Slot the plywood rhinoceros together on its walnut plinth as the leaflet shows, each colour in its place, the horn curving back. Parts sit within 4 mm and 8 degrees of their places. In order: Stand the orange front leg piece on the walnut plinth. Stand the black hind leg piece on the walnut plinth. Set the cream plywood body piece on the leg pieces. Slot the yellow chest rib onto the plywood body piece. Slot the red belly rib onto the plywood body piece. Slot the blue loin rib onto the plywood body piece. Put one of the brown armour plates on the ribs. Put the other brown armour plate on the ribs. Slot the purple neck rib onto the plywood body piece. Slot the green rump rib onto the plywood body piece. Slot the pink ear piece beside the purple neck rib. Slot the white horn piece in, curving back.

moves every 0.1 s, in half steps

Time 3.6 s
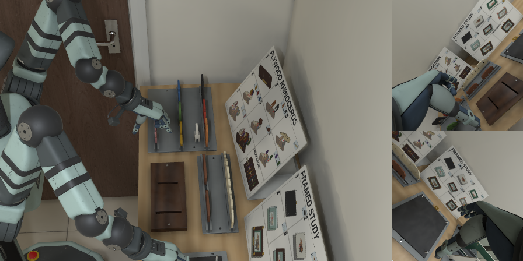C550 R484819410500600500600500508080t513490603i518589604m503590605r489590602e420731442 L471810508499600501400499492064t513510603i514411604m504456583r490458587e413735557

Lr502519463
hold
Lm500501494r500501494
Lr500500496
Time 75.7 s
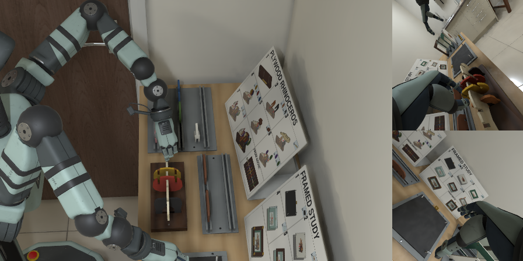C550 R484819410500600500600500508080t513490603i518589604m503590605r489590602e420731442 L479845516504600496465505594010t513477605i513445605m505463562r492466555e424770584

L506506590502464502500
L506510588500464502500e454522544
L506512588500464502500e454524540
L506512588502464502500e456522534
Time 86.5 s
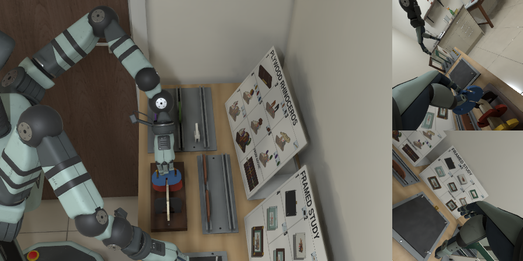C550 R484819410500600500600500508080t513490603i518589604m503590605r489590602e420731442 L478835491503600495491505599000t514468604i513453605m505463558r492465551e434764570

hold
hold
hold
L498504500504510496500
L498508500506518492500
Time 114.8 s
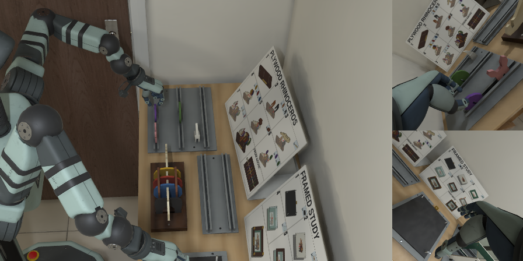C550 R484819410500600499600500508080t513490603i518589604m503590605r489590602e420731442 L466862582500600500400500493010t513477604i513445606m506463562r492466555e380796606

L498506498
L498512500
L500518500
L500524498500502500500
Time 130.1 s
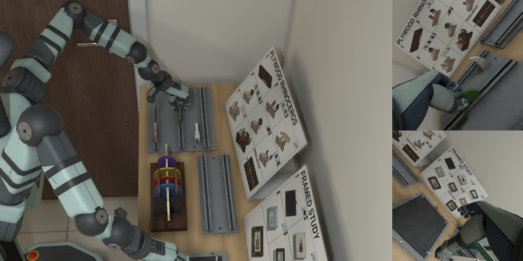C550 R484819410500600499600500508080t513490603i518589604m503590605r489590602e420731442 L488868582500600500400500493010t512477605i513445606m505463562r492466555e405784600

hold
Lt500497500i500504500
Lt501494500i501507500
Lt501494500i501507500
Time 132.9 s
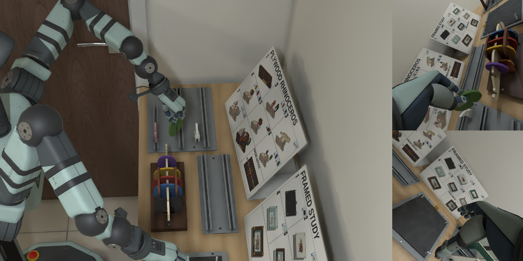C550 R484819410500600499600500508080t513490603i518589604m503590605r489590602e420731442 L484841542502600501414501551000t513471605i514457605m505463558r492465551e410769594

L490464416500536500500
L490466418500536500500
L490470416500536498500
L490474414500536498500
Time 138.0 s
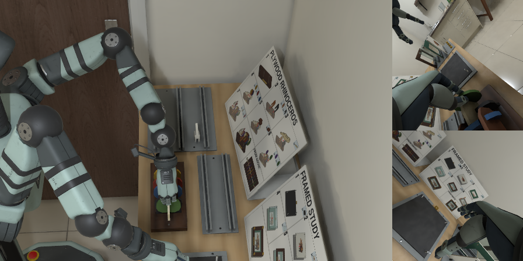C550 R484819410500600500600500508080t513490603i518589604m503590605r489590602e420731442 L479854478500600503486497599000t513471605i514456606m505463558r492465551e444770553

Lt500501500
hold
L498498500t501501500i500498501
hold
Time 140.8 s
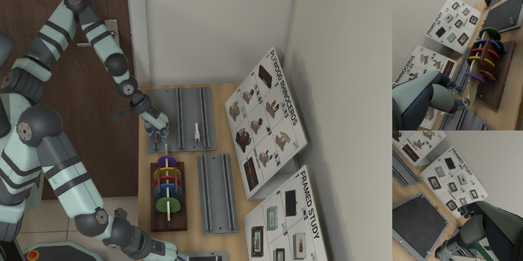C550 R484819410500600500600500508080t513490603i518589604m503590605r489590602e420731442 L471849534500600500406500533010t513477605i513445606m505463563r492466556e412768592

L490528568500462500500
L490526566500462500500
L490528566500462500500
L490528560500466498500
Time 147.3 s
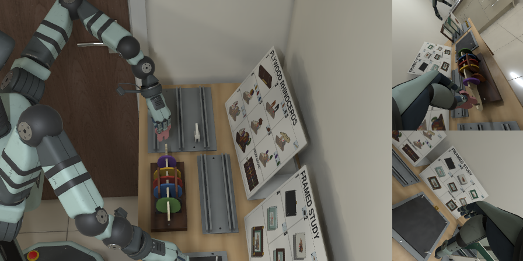C550 R484819410500600499600500508080t513490603i518589604m503590605r489590602e420731442 L473840534501600501452500587000t513469604i514454606m505463558r492466551e408769595

L504486468500538500500
L504488470500538500500
L504492472500534500500
L504500474500528500500e532496476
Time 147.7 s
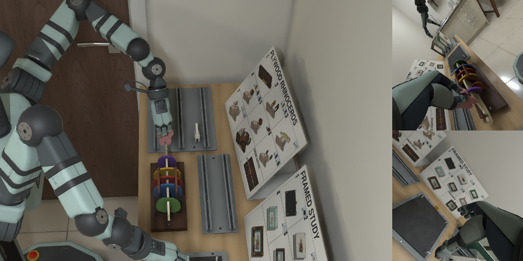C550 R484819410500600499600500508080t513490603i518589604m503590605r489590602e420731442 L474838528501600500477500597000t513469604i514454606m505463558r492466551e416765589

L502506480500522498500e528504482
L500508488500512498500
L498508496500506500500
L498506500
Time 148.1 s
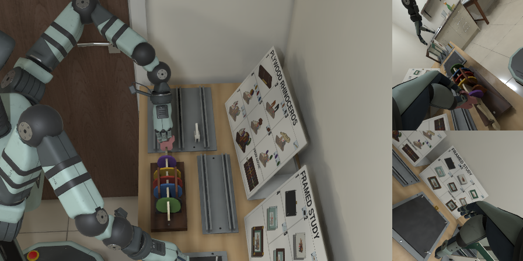C550 R484819410500600499600500508080t513490603i518589604m503590605r489590602e420731442 L475840525502600500488500599000t513469604i514454606m505463558r492466551e419766586

hold
hold
hold
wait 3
L498504500494500500500
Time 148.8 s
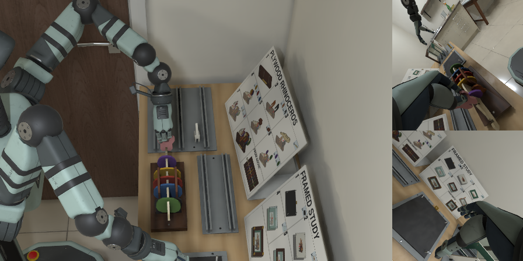C550 R484819410500600500600500508080t513490603i518589604m503590605r489590602e420731442 L475840525501600499488501599000t513469604i514454606m505463558r492466551e420766586

L498508500490500498500
L498508500492500498500
L498508500
L498512500
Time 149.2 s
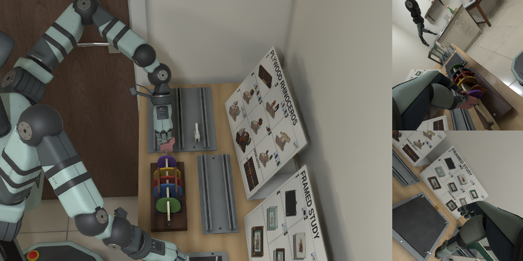C550 R484819410500600499600500508080t513490603i518589604m503590605r489590602e420731442 L475842525502600495488506599000t513469604i514454606m505463558r492466551e419769588

L498516498
L498524498
L498532498
L498534500
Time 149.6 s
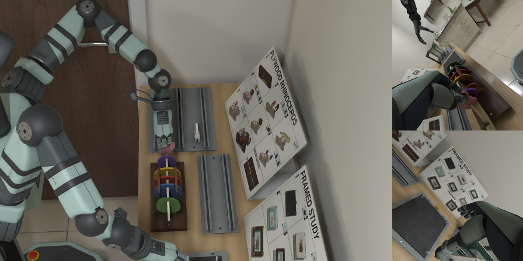C550 R484819410500600499600500508080t513490603i518589604m503590605r489590602e420731442 L475848525502600495488505599000t513469604i514454606m505463558r492466551e421771588

L498528500
L498520500
L498510498
hold
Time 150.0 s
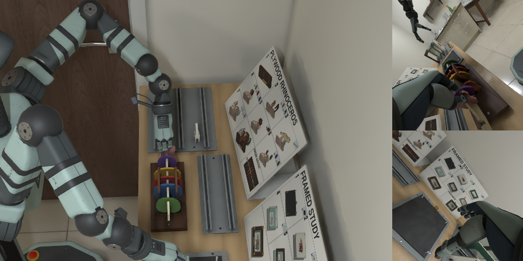C550 R484819410500600499600500508080t513490603i518589604m503590605r489590602e420731442 L475852525502600495488506599000t513469604i514454606m505463558r492466551e422773588

hold
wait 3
Lt500498499i500503499
Lt499500500i500501500
Lt500501500i500499500
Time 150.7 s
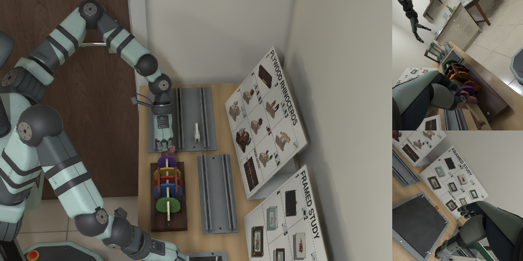C550 R484819410500600499600500508080t513490603i518589604m503590605r489590602e420731442 L475852525502600495488506599000t513470604i514454606m505463558r492466551e422773588

hold
Lt500501500i500499500
Li500498500
Lt500505500i499495500
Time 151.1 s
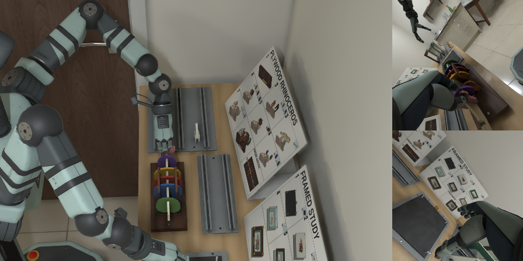C550 R484819410500600499600500508080t513490603i518589604m503590605r489590602e420731442 L475852525502600495488506599001t513471604i514452606m505463558r492466551e422773588

Li499494500m500500502r500500502
Lt500503500r500500503
L498496498t500499500i500499500m500500502r500500503
L498492498t500502500i500497499m500500502r500500502
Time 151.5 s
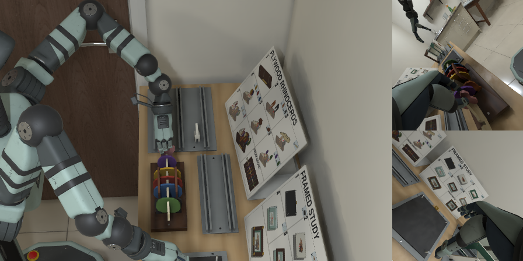C550 R484819410500600499600500508080t513490603i518589604m503590605r489590602e420731442 L475852525502600495488506599006t512474604i513448606m505463560r492466554e422773588

L498486498500498500500t500503500i500496499m500500502
L498474500500496500500r500500501
L498464500500492500500t500502500m500500501
L500462504500484500500
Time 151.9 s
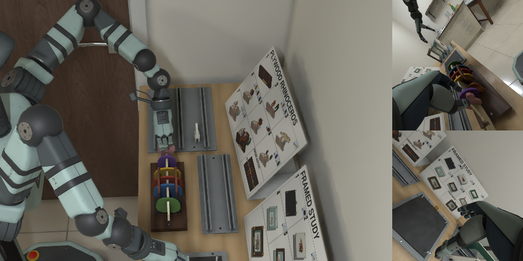C550 R484819410500600499600500508080t513490603i518589604m503590605r489590602e420731442 L475846525502600495484506599011t512477604i513444605m505463562r492466555e420771588

L504466508500476500500
L510476516502468502500
L518486524502464502500
L522494530500462500500e486512514
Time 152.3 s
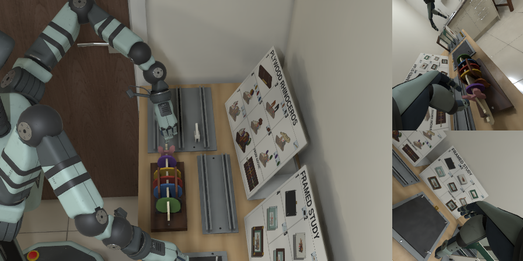C550 R484819410500600500600500508080t513490603i518589604m503590605r489590602e420731442 L478842529503600496461505592011t512478604i513444605m505463562r492466555e415769591

L524498532500462500500e486512514
L524502534502462500500e492510508
L522504532502464500500
L522510530502462502500
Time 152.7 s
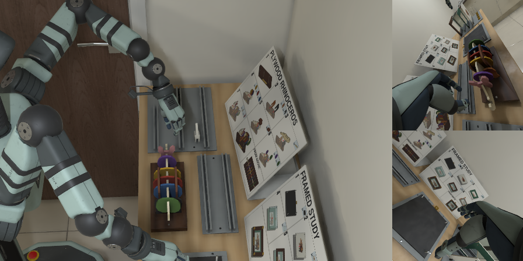C550 R484819410500600499600500508080t513490603i518589604m503590605r489590602e420731442 L484843537503600498437504577011t512478604i513444605m505463562r492466555e413772594

L522514530500462502500
L522516530500462500500
L522518530502464500500
L520518528502462500500
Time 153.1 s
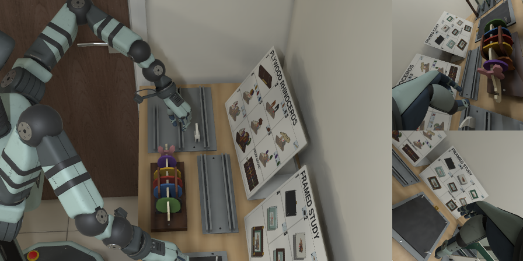C550 R484819410500600499600500508080t513490603i518589604m503590605r489590602e420731442 L489847544502600499418502557011t512478604i513444605m505463562r492466555e413773594

L520518528500462500500
L522518528500462502500
L522518530500462502500
L522518528500464500500
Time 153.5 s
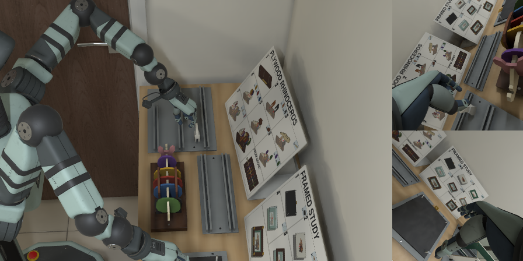C550 R484819410500600499600500508080t513490603i518589604m503590605r489590602e420731442 L494851550501600499405502531011t512478604i513444605m505463562r492466555e415774593

L522518530500462500500
L522518530502462502500
L520518528502464502500
L520518528500464500500
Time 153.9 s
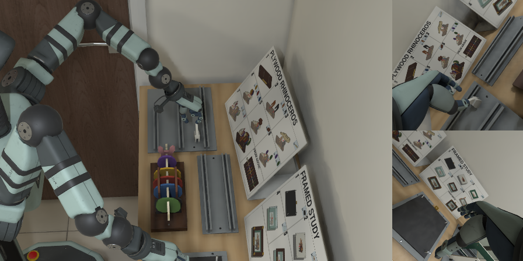C550 R484819410500600499600500508080t513490603i518589604m503590605r489590602e420731442 L499855557500600500400500504011t512478604i513444605m505463562r492466555e419774590

L520518528500464500500e524514486
L516516522500472500500
L510516514500480500500
L504512508500488500500
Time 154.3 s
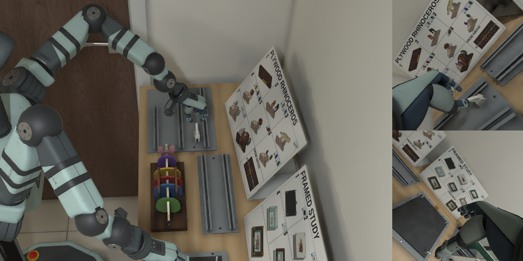C550 R484819410500600499600500508080t513490603i518589604m503590605r489590602e420731442 L502859561500600500401500485011t512478604i513444605m505463562r492466555e423777588

L502508502
hold
hold
hold
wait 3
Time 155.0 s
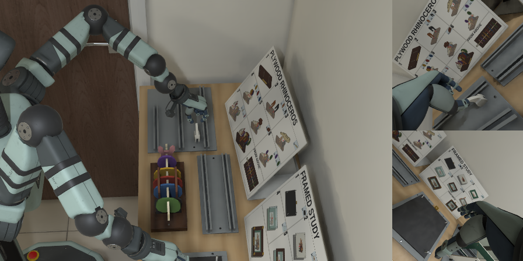C550 R484819410500600499600500508080t513490603i518589604m503590605r489590602e420731442 L502860562500600500401500484011t512478604i513444605m505463562r492466555e424777587

L498502500
L496506498
L496516498
L496522498
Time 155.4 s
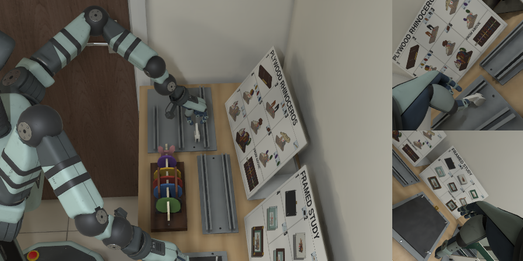C550 R484819410500600499600500508080t513490603i518589604m503590605r489590602e420731442 L502863562500600500401500484011t512478604i513444605m505463562r492466555e425778587

L498526498
L498530498
L498532498
L498532498
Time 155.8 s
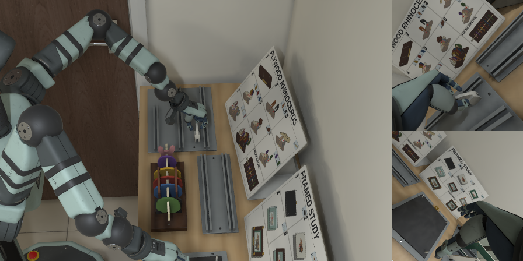C550 R484819410500600499600500508080t513490603i518589604m503590605r489590602e420731442 L502870562500600500401500484011t512478604i513444605m505463562r492466555e426781587

L498524500
L498514500
hold
hold
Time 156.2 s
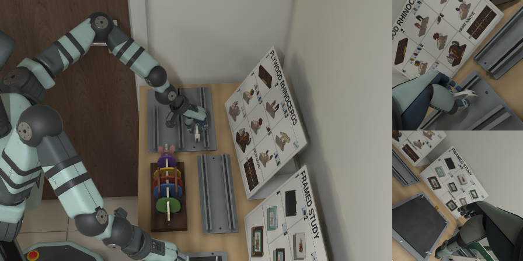C550 R484819410500600499600500508080t513490603i518589604m503590605r489590602e420731442 L502873562500600500401500484011t512478604i513444605m505463562r492466555e427783586

hold
Lt500496500i499502500
Lt500495500i500503500
Lt500495500
Lt500495500i500504500
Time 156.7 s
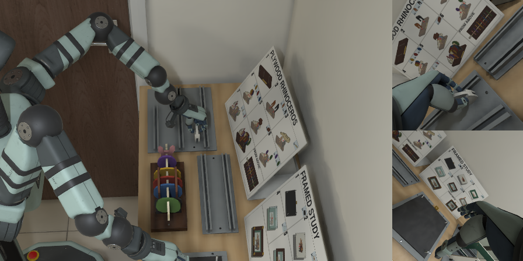C550 R484819410500600499600500508080t513490603i518589604m503590605r489590602e420731442 L502873562500600500401500484006t512473604i513446605m505463562r492466555e427783586

Lt500496500
Lt500496500i500503500
Lt500496500i500504500
Lt500496500
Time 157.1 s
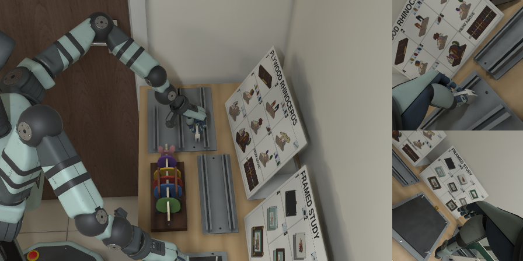C550 R484819410500600499600500508080t513490603i518589604m503590605r489590602e420731442 L502873562500600500401500484000t513469605i513450605m505463562r492466555e427783586

Lt500495500i500504500
Lt500498499i500502499
Lt501496498i501504498m500500498r500500498
Lt501495498i501505498m500500497
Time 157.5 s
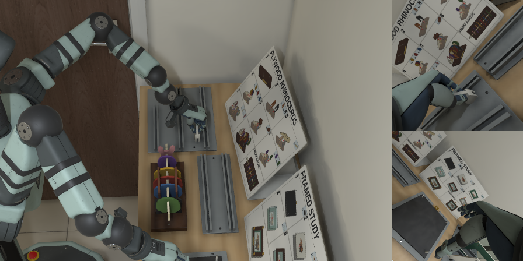C550 R484819410500600499600500508080t513490603i518589604m503590605r489590602e420731442 L502873562500600500401500484000t513467605i513451605m505463562r492466555e427783586

Li501505499r500500497
Lm500500498
L498496498
L498490498
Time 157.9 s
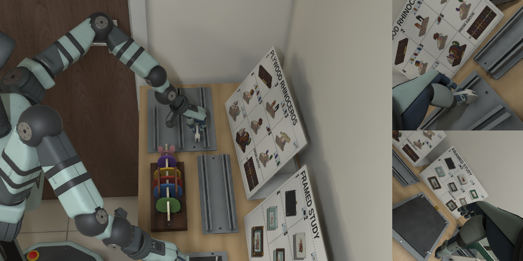C550 R484819410500600499600500508080t513490603i518589604m503590605r489590602e420731442 L502873562500600500401500484000t513467604i514451605m505463559r492466552e427783586

L498478498
L498466498
L496460498500496500500
L494460496500490502500
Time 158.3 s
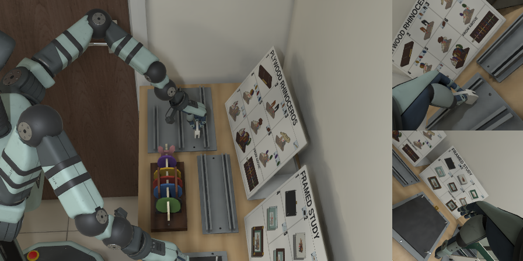C550 R484819410500600499600500508080t513490603i518589604m503590605r489590602e420731442 L502867562500600500401500483000t513467604i514451605m505463558r492466552e426780587

L492466492500482504500
L490476490498472504500
L488482490498466504500
L486486488498464504500
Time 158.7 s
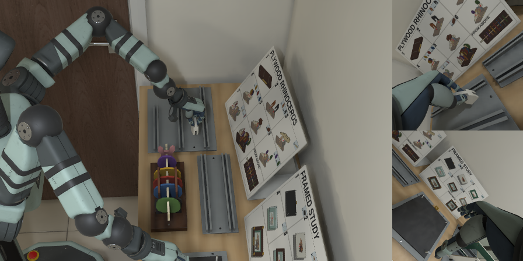C550 R484819410500600499600500508080t513490603i518589604m503590605r489590602e420731442 L500861560498600498406497465000t513467604i514451605m505463558r492466552e428776583

L486488488496462506500e524494472
L486490488496462506500e526498470
L484490488498462506500e526496466
L486490488498462504500
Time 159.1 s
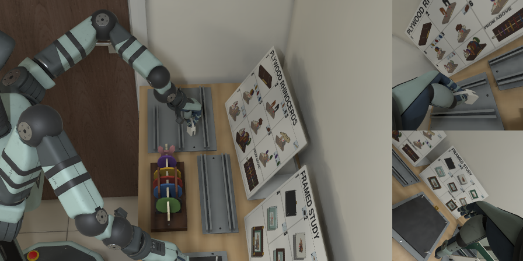C550 R484819410500600499600500508080t513490603i518589604m503590605r489590602e420731442 L497859558495600495420493441000t513467604i514451605m505463558r492466552e433774577

L486488488498462504500
L484490488498462506500e524486458
L484490488496462506500e522476452
L486488488496462504500e518470448
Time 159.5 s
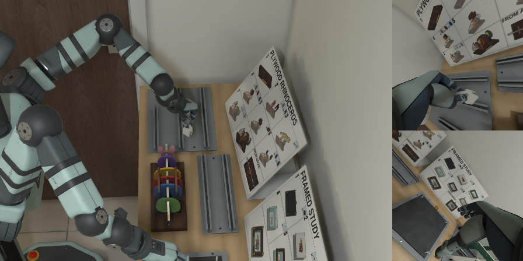C550 R484819410500600499600500508080t513490603i518589604m503590605r489590602e420731442 L495857555493599491440489421000t513467604i514451605m505463558r492466552e437771569

L486488490498462504500e516472448
L486488490496462504500e512474450
L484488490496462504500e508476454
L484488490496462502500e506478458
